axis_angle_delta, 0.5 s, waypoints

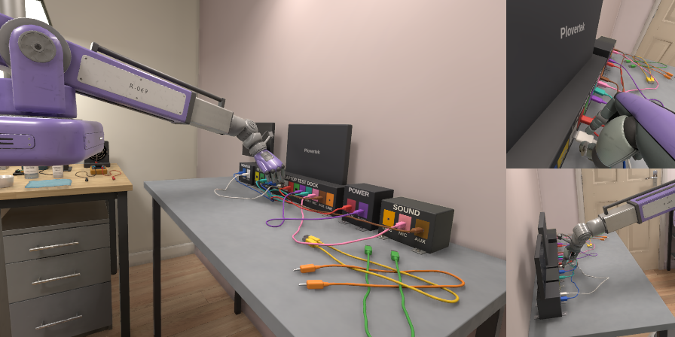R 716 150 58, 39 17 -90, 19 -98 -10, 0, tips 13 36 123, 16 61 122, 7 32 70, -8 29 64, -17 31 56. Base. Camera 285 -716 248, 35 93 -14, 94 -34 5

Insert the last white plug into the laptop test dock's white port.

position: 1.1 0.5 -0.2; rotation: 0.52 -0.01 -0.85 2.7; thumb: 0.7 3.2 -1.6; index: 0.6 -3.2 -1.4; middle: 0.0 0.0 -0.1; ring: 0.0 0.0 -0.1; little: 0.1 0.0 0.1
base: 0.0 0.0 0.0
